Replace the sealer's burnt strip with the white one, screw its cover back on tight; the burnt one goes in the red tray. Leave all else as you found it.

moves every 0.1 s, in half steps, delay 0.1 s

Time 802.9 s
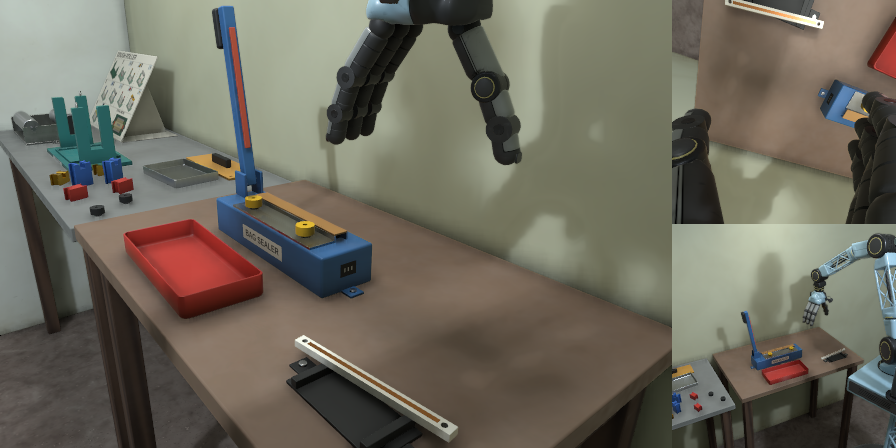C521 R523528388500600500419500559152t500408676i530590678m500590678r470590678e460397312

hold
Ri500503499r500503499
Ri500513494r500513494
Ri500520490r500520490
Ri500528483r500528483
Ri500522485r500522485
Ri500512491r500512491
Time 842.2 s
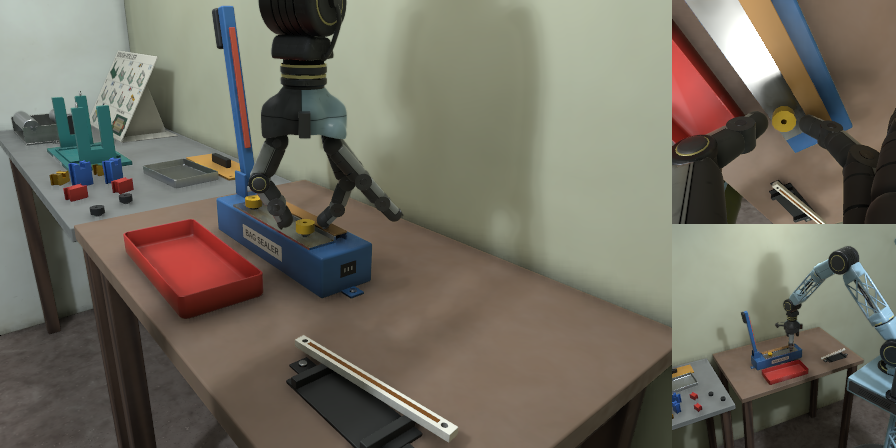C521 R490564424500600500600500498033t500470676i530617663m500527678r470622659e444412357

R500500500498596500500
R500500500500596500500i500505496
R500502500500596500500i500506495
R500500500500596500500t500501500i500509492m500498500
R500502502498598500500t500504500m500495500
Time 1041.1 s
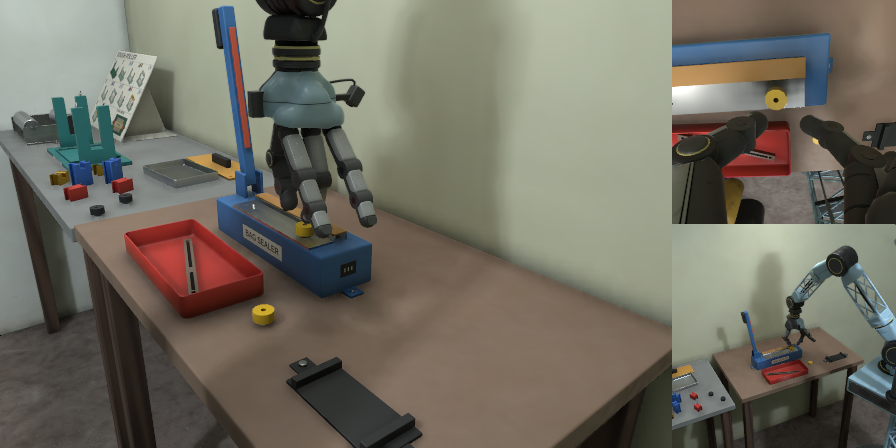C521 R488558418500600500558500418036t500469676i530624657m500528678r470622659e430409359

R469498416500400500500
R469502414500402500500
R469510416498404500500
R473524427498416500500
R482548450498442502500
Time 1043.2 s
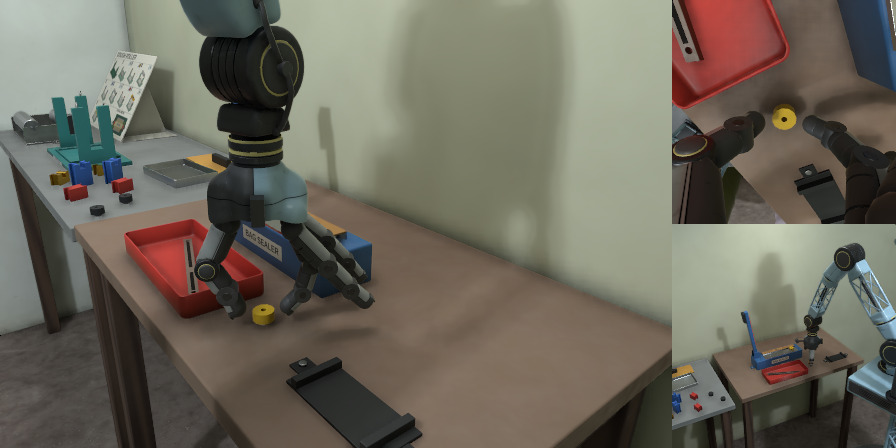C521 R479581392500600500599500513040t500467676i530624657m500531678r470622659e446409351

R500502500
hold
Rt500502500m500499500r500503497
Rt500506500m500495500
Rt500509500m500492500
Rt500506500m500490500r500503497
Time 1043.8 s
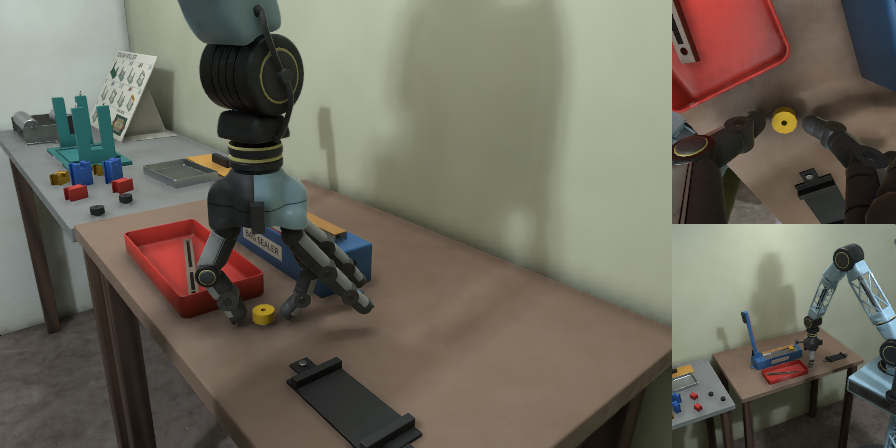C521 R479583392500600500599500513037t500469676i530624657m500529678r470622660e447410351

Rt500506500m500495500
Rt500501500m500499500
Rt500505498i500498502m500495498r500503497
Rt500508497i500495505m500488496r500499501
Rt500511496i500493506m500484494r500495504
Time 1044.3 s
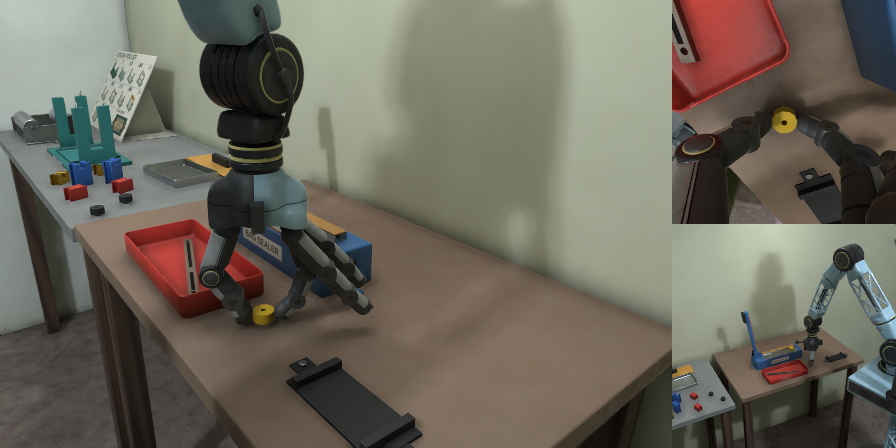C521 R479583392500600500599500513025t500475676i530624657m500523678r470620661e447410351

Ri500492506r500493506
Ri500492506m500484495r500492506
Rt500510497i500492506r500493505
Ri500492505
Ri500492505r500499501
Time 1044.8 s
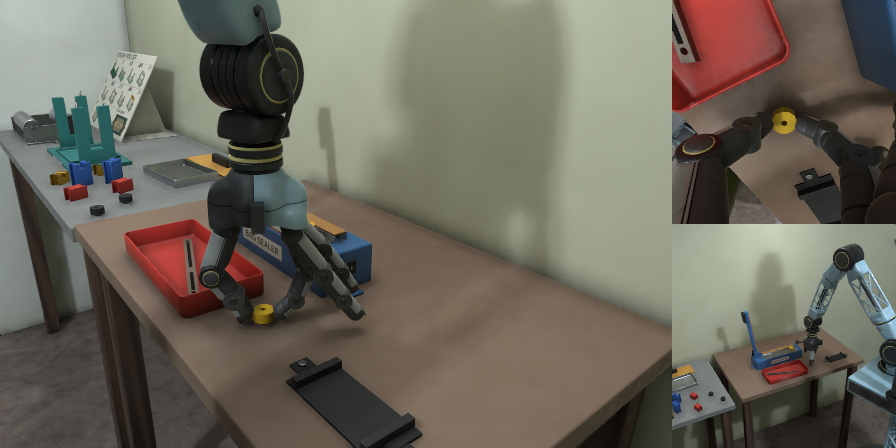C521 R479583392500600500599500513022t500476675i530614666m500522678r470610669e447410351

R500494500i500492505
R500482500i500492505m500484494r500501499
R500458498i500492505
R500432498e475462454
R499412508500502500500r500497502
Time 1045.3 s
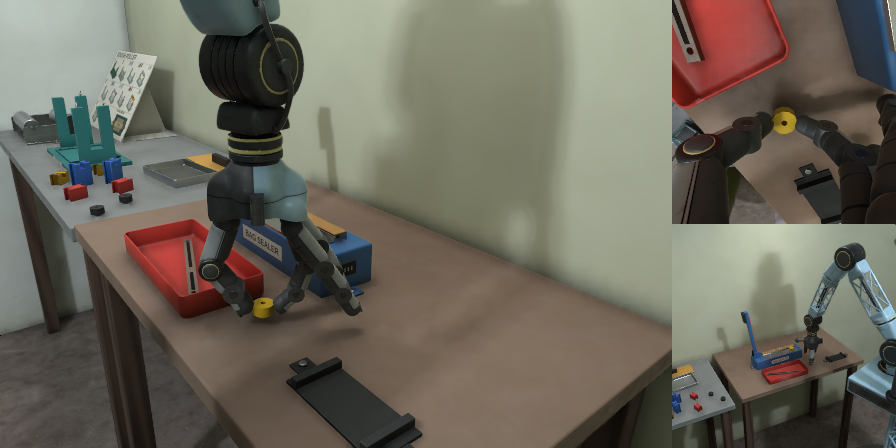C521 R479579392500600500599500513022t500477675i530601674m500522678r470607671e445407349

R496402526
R489418557498504500500
R481454592498508500500
R480488616498510502500
R478502626500512502500
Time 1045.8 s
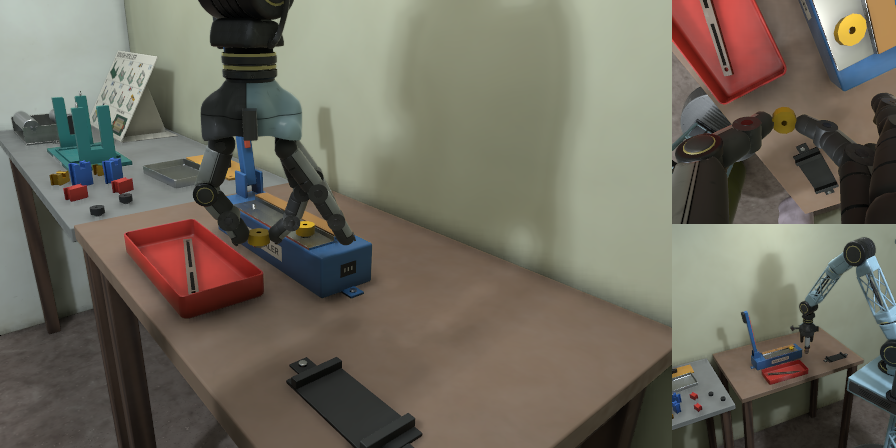C521 R477559402501600500600499509022t500477675i530598675m500522678r470605672e435400342

R476500624502512500500
R476500624502510498500
R476500624500510500500
R479502622500510500500
R481502610502510500500
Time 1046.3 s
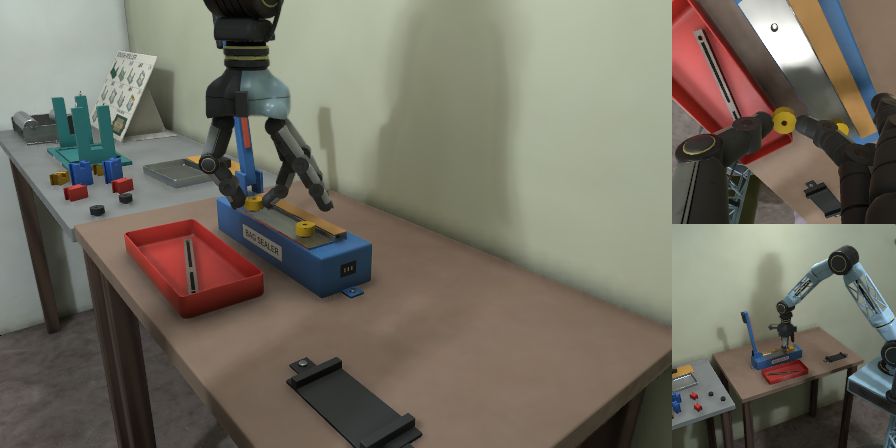C521 R471559434500600499600500500022t500477675i530598675m500522678r470604673e432410359

R482506590502508500500
R488512561502506500500
R495516530
R499512508
R500506498
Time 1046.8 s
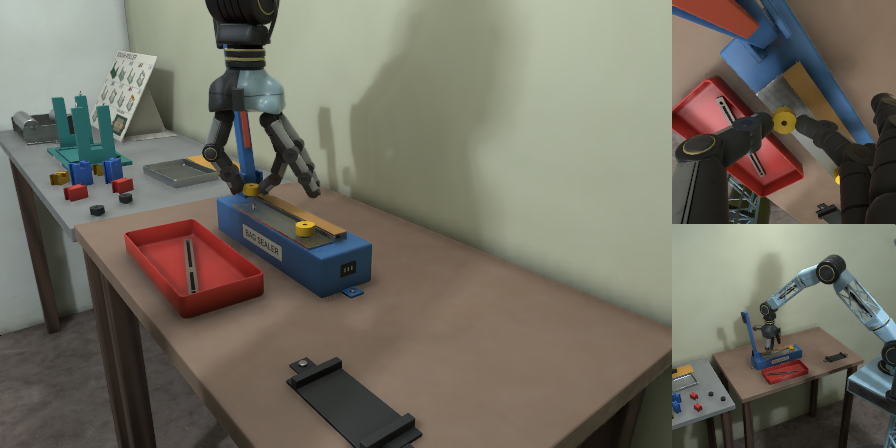C521 R467562454500600499600500493022t500477675i530598675m500522678r470604673e430420371

R500502498
hold
hold
hold
R502506500
R502512500
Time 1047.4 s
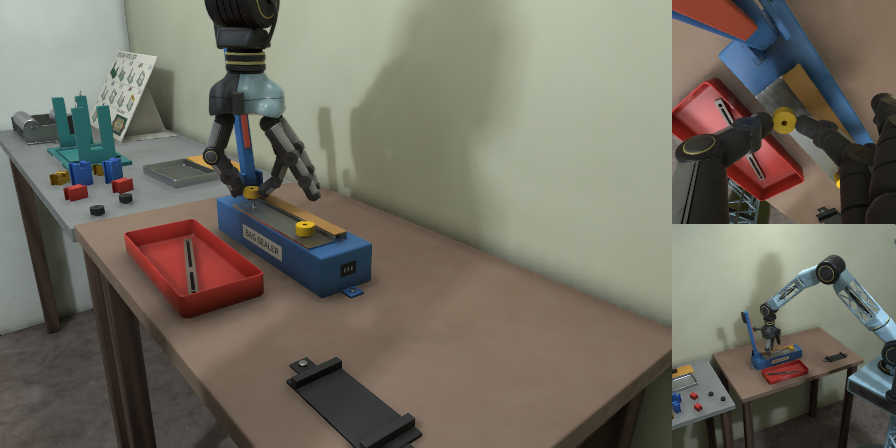C521 R467562454500600500600500494022t500477675i530598675m500522678r470604673e430420371

R502514500
R500512498500504500500
R500508498500524500500
R500508500500546500500
R498506502500558500500
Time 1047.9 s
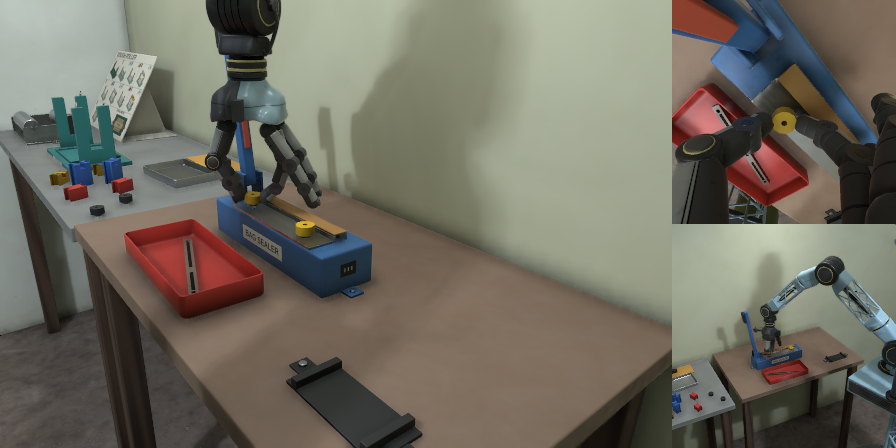C521 R467565454500600500599500483022t500477676i530598675m500521678r470604673e430422373

R498502500500556498500
R498502500500536500500
R500502500500514500500
hold
hold
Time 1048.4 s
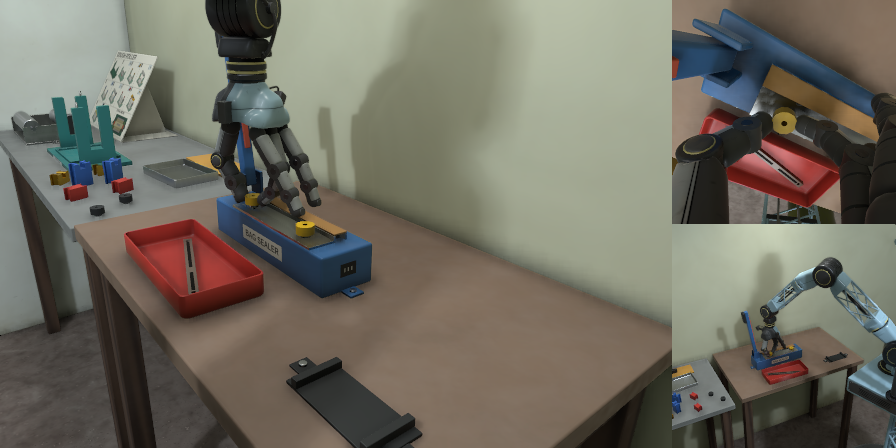C521 R467566454500600500588500453022t500477676i530598675m500521677r470604673e426423375

R500502500500540500500t500511496i500500499m500482493r500501499
R500500500500582500500t500512496m500480492
R498500502500604500500i500499500r500500499
R500500502500604500500i500497501r500498501
R500500502500604500500t500513496r500496502
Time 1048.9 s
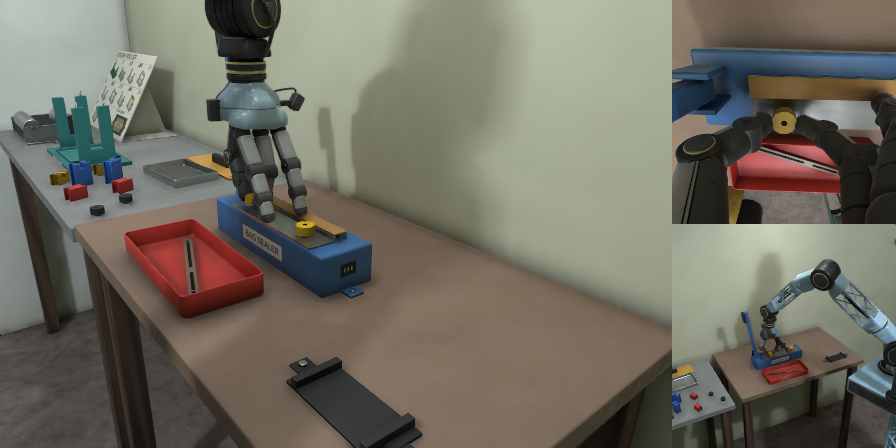C521 R467565454500600500551500414021t500477676i530597675m500521677r470604672e420424377

R500500502500604500500r500494503
R500498502500604500500
R500498502500602500500e463516516
R502498502498578500500t500506498m500490497r500499500
R504498501498542500500t500499500m500499500r500502499
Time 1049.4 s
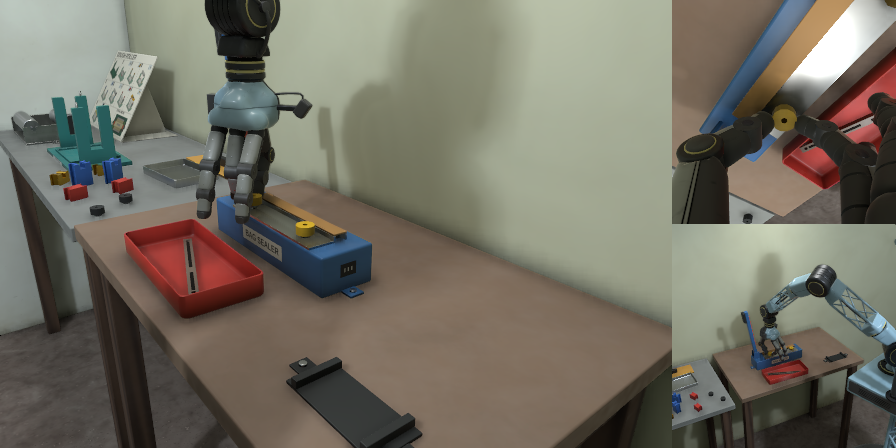C521 R466565455500600500465500406020t500477676i530595676m500521677r470598675e409427381

R507496497498494498500m500501500
R507496495500448498500t500497500m500501500
R507498495500416500500m500501499
R505500497500404500500t500498500m500501499
R502500498500404500500t500496500m500503500
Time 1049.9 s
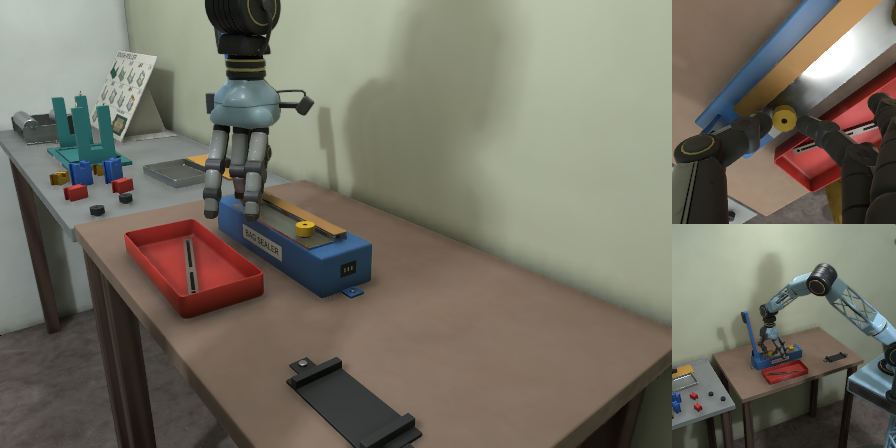C521 R467565454500600500493500400025t500475676i530595676m500523677r470600674e410427380

R498498498500406500500t500495500m500503500
R500498498502408500500t500497500
R500498498502408500500t500498500i500514493r500512493
R500500498500408500500i500517491r500516490
R498498498500408500500i500517490m500500501r500516489
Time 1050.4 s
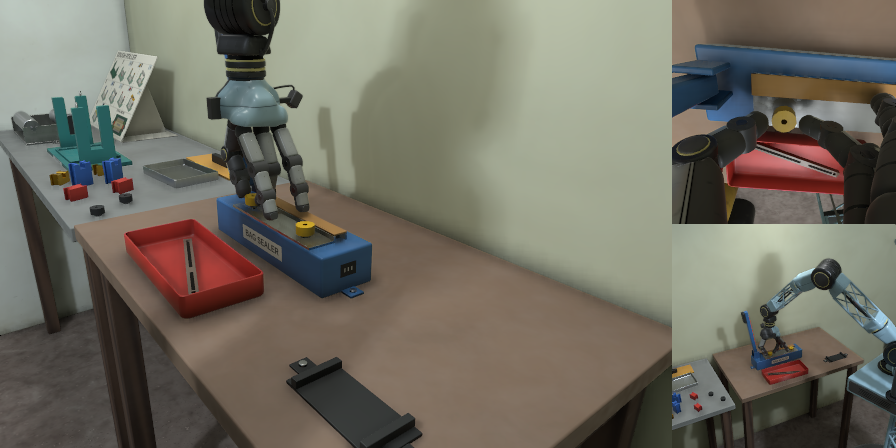C521 R467565454501600500569500428033t500471676i530602673m500527677r470606671e420423376

R500498498500408502500t500503500i500519486m500498501r500515488
R500500498500408502500t500505500m500496500
R502502500500426500500i500510492m500495500
R500504502500462500500t500505500m500495500
R498502500500510500500t500501500m500499500
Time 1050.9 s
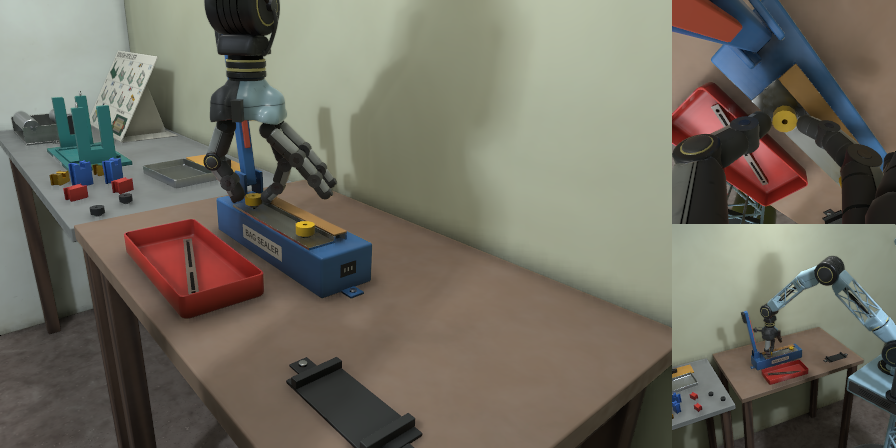C521 R467565454501600500600499492026t500475676i530624658m500524678r470624657e430421372

R498502500500554500500t500504498i500497502m500491497r500497503
R498502500500582500500t500509497i500493506m500484494r500494505
R500502502500592500500t500512496i500492506m500480492r500492506
R500500502500594500500i500492506r500492506
R500500502500594500500t500512496i500492506m500480493r500492506
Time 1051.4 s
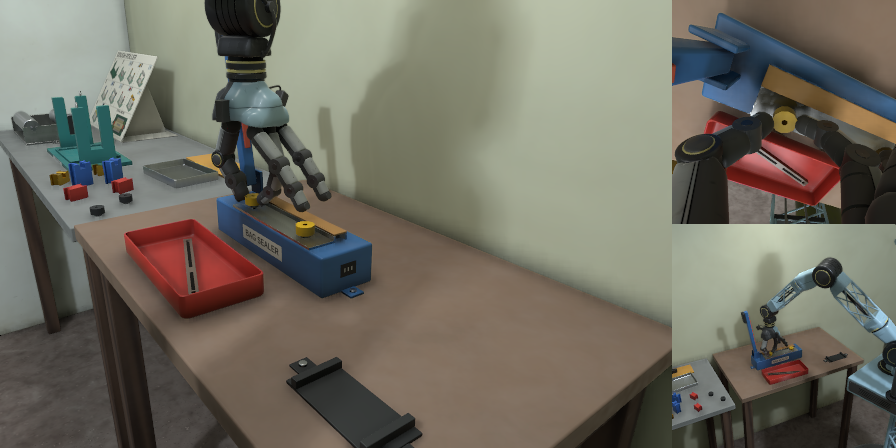C521 R467565454500600500581500441022t500477675i530617663m500522677r470617662e424423375

R500500502500594500500i500492505r500492505
R500500502500594500500i500492505r500492505
R500500502500594500500i500492505r500492505
R500500502500592500500i500492505r500492505
R500502500498592500500i500492505r500492504
